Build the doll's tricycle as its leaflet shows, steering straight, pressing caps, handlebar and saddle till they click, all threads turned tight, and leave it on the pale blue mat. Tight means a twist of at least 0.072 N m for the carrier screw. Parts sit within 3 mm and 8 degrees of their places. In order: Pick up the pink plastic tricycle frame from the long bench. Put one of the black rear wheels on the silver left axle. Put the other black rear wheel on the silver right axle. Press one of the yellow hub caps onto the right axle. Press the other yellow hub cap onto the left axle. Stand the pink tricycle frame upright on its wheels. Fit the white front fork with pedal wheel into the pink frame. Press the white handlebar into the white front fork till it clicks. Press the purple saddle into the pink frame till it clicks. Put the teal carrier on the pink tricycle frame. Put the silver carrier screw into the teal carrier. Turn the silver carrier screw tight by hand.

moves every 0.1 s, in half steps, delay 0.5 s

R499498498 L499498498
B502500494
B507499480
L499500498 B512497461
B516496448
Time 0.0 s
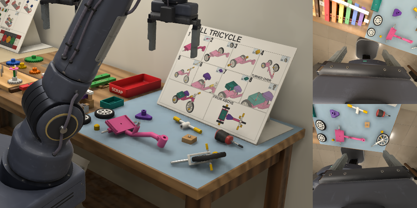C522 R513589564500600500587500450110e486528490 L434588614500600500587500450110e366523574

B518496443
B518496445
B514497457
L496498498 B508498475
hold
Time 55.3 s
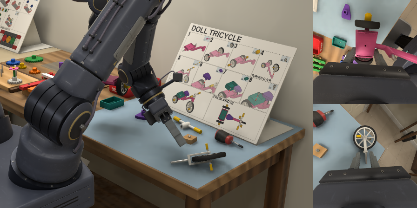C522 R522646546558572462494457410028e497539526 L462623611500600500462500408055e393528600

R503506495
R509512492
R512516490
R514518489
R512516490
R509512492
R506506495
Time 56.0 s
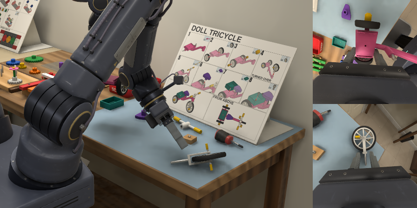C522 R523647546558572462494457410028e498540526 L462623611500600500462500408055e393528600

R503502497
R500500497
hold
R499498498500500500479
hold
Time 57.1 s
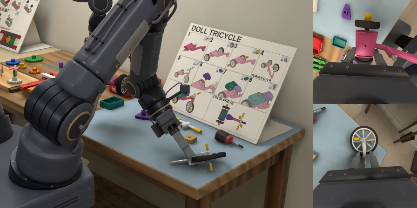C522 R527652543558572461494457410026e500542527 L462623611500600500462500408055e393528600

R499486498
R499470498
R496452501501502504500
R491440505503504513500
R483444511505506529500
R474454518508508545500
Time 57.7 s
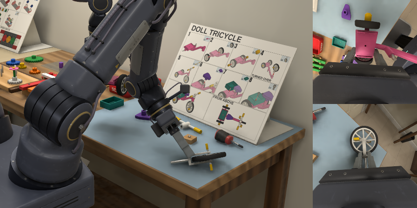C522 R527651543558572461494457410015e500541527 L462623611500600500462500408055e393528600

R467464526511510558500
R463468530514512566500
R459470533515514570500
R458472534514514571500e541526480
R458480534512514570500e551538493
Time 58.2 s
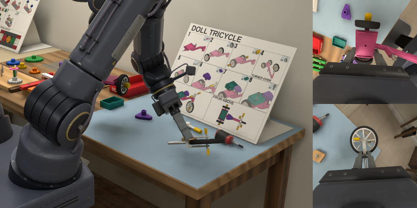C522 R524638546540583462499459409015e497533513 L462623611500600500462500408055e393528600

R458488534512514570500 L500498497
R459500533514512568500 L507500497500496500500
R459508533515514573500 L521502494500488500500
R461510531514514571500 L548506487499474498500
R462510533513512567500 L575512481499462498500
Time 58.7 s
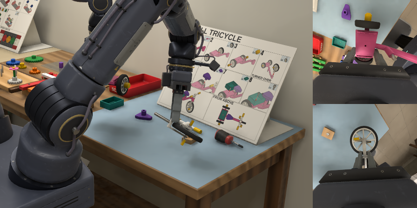C522 R513630555479594473509474404015e505538505 L462623611500600500462500408055e393528600

R463510530512512560500 L586520480500454500500
R463510522509510549500 L581526479500456500500
R462512513506506533500 L557530482500468497500
R464512506504504517500 L531534491500482497500
R470508501 L510528497
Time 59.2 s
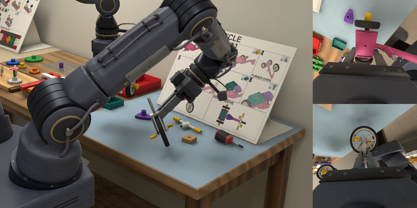C522 R503632564424564490508493401015e521555508 L472624609500600500479500402055e402531600

R479506499e505508496 L502520499
R489504499e504506499 L497510500
hold
hold
hold
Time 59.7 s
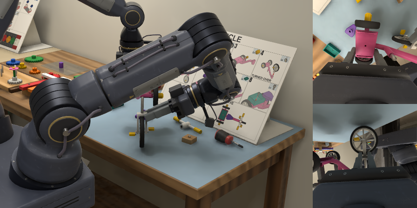C522 R495635568409542497503500400015e526565509 L486633605501600500504500400055e416537599

L497498500
L497500500
L497504500
L497508500
L497508500
L497506500
L497506500
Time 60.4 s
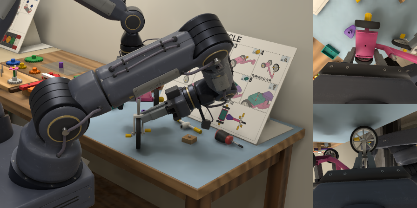C522 R494636567409542497503500400015e527566508 L486634605501600500504500400055e417537599

L499506498
L499506498
L499506498
L497506500
L497504500
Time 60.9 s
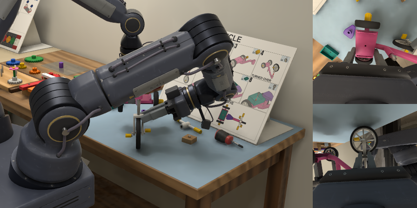C522 R494636567409542497503500400015e527566508 L485637605501600500503500400055e418538600

hold
hold
hold
L497502500
L497508500
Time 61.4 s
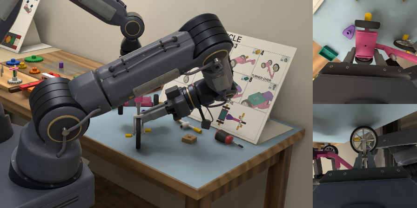C522 R494636567409542497503500400015e527566508 L486639605501600500504500400055e419538600

L497516500
L499522498499500498500
L499526498
L497526500
L497522500
L498514501
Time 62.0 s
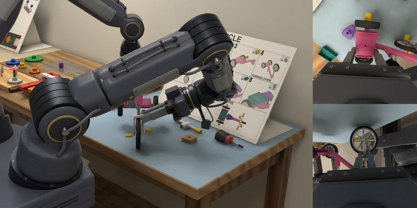C522 R494636567409542497503500400015e527566508 L485641605501600500504500400055e420539600

L497508500
R497498500500500500515 L497504500500500500515
hold
hold
hold
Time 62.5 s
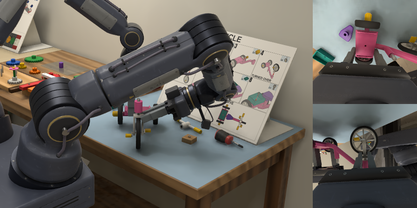C522 R494636567409542497503500400015e527566508 L486647605501600499504499400055e422542601

L499500498
hold
R500498500 L497498500
R506496501 L497488500
R513492500 L497478500
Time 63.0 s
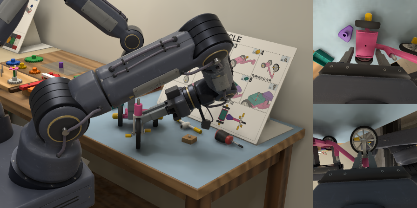C522 R494636567409542497503500400030e527566508 L485648605501600499504499400070e422542602

R526486497 L500462500
R534482491 L500446500
R528484475 L497428500
R521486455 L499418498
R509490434 L513416497500494500500
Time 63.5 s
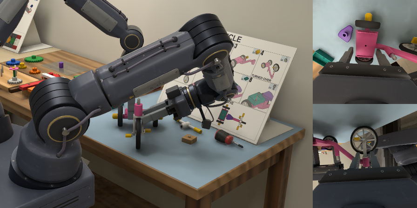C522 R495635568409542497503500400030e527566508 L485647605501600499504499400070e422541601

R500496423 L530426496501484502460
R496498434 L560448495503472503500
R498498456 L583474495504462502500
R498500478 L599498492504454502500
L601514491504452502500
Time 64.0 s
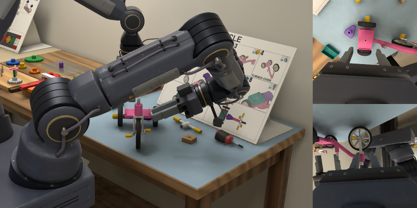C522 R502632561409542497503500400030e526563502 L486630605501600499504499400070e415535598

L586542492503460500500
L570564495504468499500
L554584497504474499500
L546594496502478499500
L534592498502482499500
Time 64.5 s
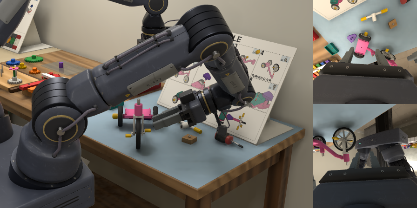C522 R502632548409542497503500400030e525559495 L506621604499600502535502407050e434546591

L523576500502488499500
L510550500
L501530502
L498512501
hold
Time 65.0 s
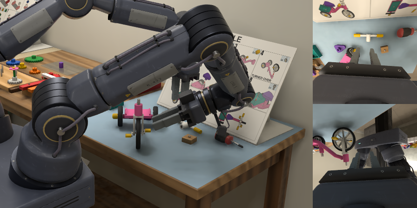C522 R502632548409542497503500400030e525559495 L523641602497600503559505419030e450567587

hold
L497498500500498500500
hold
hold
L496504501
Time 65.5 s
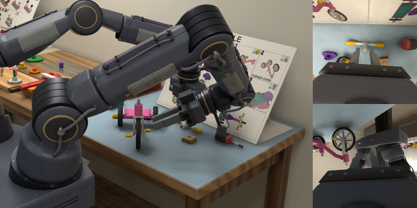C522 R502631548409542497503500400030e525559495 L526652602497600504562505422030e453572587

L496510501499500498500
L496518501
L496520501
L497520500
L498514501
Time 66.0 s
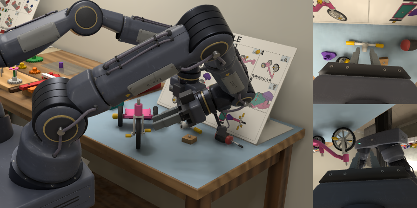C522 R502631548409542497503500400030e525559495 L526652602497600504563505422030e453572587

L500508503
hold
hold
L497498500499502498478
hold
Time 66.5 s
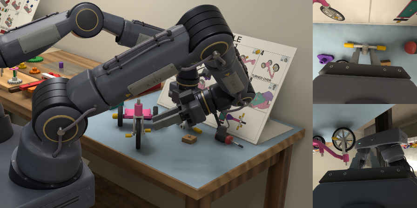C522 R502632548409542497503500400030e525559495 L526657602497600503563504422030e453574588

hold
hold
hold
hold
hold
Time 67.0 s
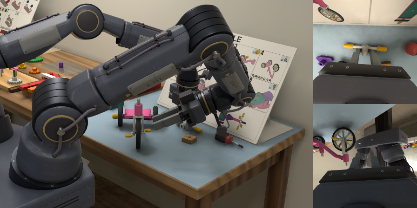C522 R502631548409542497503500400030e525559495 L526658603498600503562504422030e453575588

hold
L497484500
L497468500
L495450497499508493500
R497496500 L491440495496518483500
R497488505503498495500 L485438491492530471500
R496476514506496488503 L479444486489540460500
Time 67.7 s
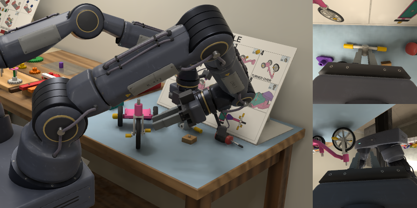C522 R502632548409542497503500400030e525559495 L526657603498600503562504422017e453574588

R496452527511494476500 L473448483488548453500
R494430538516494466500e458440493 L472448481488552450500
R496414547520492458500e446432490 L471448480489556448500
R497410551521490455500 L471448477487554449500
R498410555524488453500 L470448478487554449500
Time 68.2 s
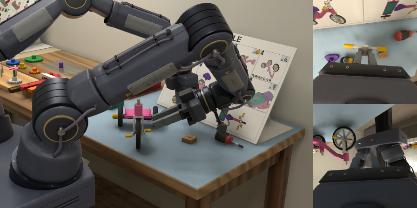C522 R502629550411545497505502400030e523557495 L524643601518598496544489411017e440555594

R498414558525488452500 L470446478487554449500e410558608
R499426562527488447500 L467446478487554449500e419582604
R500438567527488445500 L465446479486554450500e429598590
R499446570529488443500 L462444479486556447500e442610578
R500458564526488449500 L462444479486554447500
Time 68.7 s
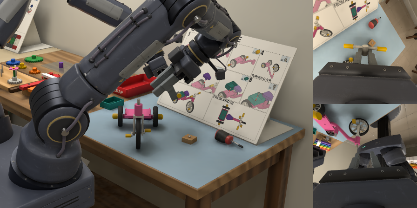C522 R502608562434575501517516403033e509539494 L516629595552579469486472405017e414549617

R499480552520490458500 L462444479486554450500
R497504538514494473500 L465452482486548454500
R496516521 L470464485490536465500
R496518508502500496500 L480476491492524478500
R497512500502500499500 L489488493497514490500
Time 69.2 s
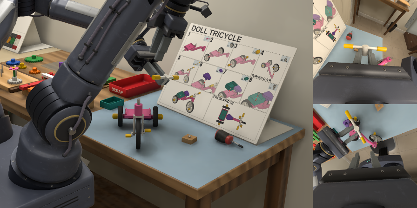C522 R502592580477596517538525411033e496530494 L507614590558547433432483429017e397573639

hold
hold
hold
hold
hold
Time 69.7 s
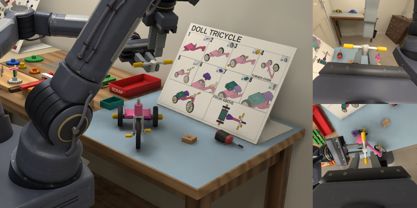C522 R501595586489597523544526414033e495529495 L501606587545527415412500453017e396589643

hold
L500498497
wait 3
R497518503498502501500
R495538507
R495538509
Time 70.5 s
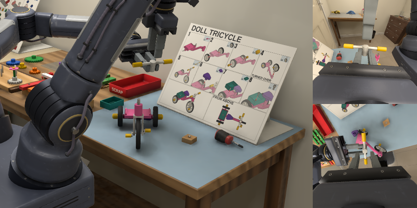C522 R501595586488597523544526414033e495529495 L501606587545527415412500453017e396589643

R494526505501500502475
R496514501
hold
hold
hold
hold
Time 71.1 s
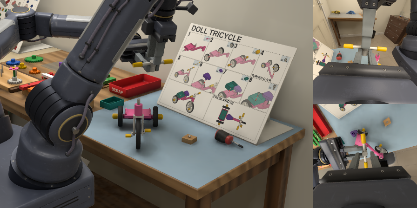C522 R501601587488597523543526414033e497531497 L501606587545527415412500453017e396589643

L499500498500500500513
hold
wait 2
L499498498
R499498498
hold
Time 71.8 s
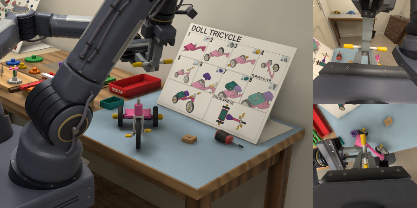C522 R500603587487596523543526414017e497531498 L501606587545527415412500453017e396589643

L497498500
L495500504
R499498498 L490498513
R499496496499502498500 L483496524
R496494488496506498500 L473500530500506500500
R490496475492514496500 L464508529500514503500
R480506449483528495500 L457530517498526507500
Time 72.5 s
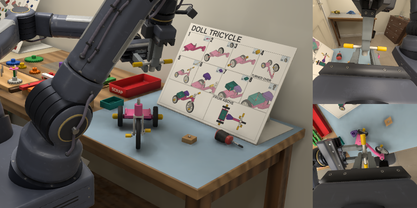C522 R500603587487596523543526414017e497531498 L501606587545527415412500453030e396589643

R471516431477538493500 L454546504495534509500
R466528425472544491500 L459546497496534508500
R468536431474542493500 L469536494498526507500
R476538450481528495500 L484520493498514504500
R487534472490514498500
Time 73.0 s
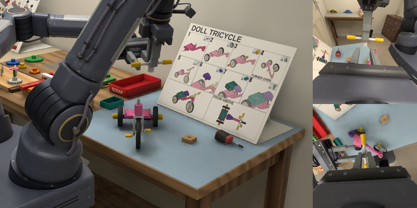C522 R498603582492598518533519408017e494528495 L493609594536527411407498462030e394591643

R493526488496506498500
R497518497 L499498498
hold
R499502498
hold
